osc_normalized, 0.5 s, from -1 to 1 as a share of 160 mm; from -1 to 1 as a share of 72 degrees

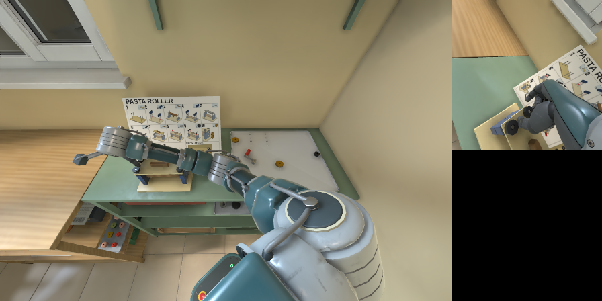R 624 4 122, -1 -3 -100, 99 -12 0, 21, tips 15 23 125, 14 76 125, 6 43 74, -10 41 66, -21 39 59. Base. Head -39 50. Camera 114 -51 619, 50 -40 -77, -63 -78 0

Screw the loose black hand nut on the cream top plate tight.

[-0.009, -0.002, -0.012, 0.008, 0.019, 0.709, 0.57, 0.000, 0.000, 0.000, 0.000, 0.000, 0.000, 0.000, 0.000, 0.000, 0.000, 0.000, 0.000, 0.000, 0.000, 0.000, 0.000, 0.000, 0.000, 0.000, 0.000]
